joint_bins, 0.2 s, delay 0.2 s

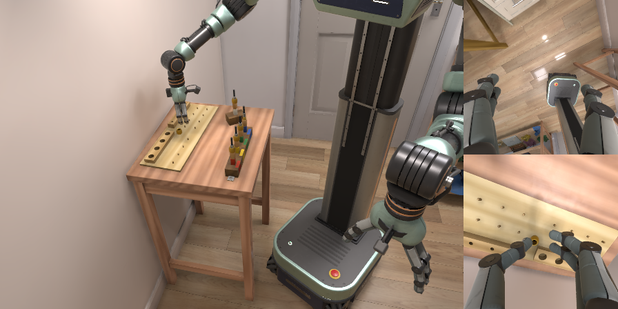R joints -14 47 75 53 -66 -63, 319 -547 92, 1 3 -100, 65 76 3, 26, tips 0 -22 145, 12 21 146, -12 21 147. L joints 22 15 86 15 -108 89, 524 334 253, 0 0 -100, 0 -100 0, 126, tips 0 75 145, 12 -74 147, -12 -74 147. Torso joints 922. Base. Camera 972 410 850, -52 -56 -65, -69 72 -6

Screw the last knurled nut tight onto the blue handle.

141 121 104 125 134 96 53 128 128 128 128 128 128 128 128 128 128 128 129 128 128 128 255 128 128 128 128 128 128 128 128 128 128 128 128 128
